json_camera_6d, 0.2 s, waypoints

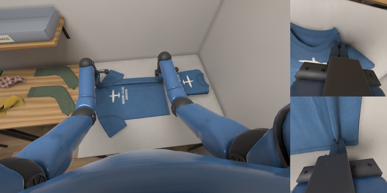R 110 -111 933, 0 48 88, -12 -87 48, 4. L -320 -70 908, 0 48 88, -12 -87 47, 7. Base. Camera 1563, 0 -49 -87
{"right": {"position": [0.110, -0.111, 0.933], "rotation": [-0.993, 0.103, -0.057, -0.118, -0.870, 0.479], "gripper": 0.004}, "left": {"position": [-0.320, -0.070, 0.908], "rotation": [-0.993, 0.105, -0.055, -0.118, -0.873, 0.474], "gripper": 0.007}, "base": [0.000, 0.000, 0.000]}

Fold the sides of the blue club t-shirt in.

{"right": {"position": [0.110, -0.120, 0.916], "rotation": [-0.994, 0.096, -0.060, -0.113, -0.870, 0.481], "gripper": 0.002}, "left": {"position": [-0.320, -0.079, 0.891], "rotation": [-0.993, 0.102, -0.059, -0.118, -0.870, 0.478], "gripper": 0.008}, "base": [0.000, 0.000, 0.000]}
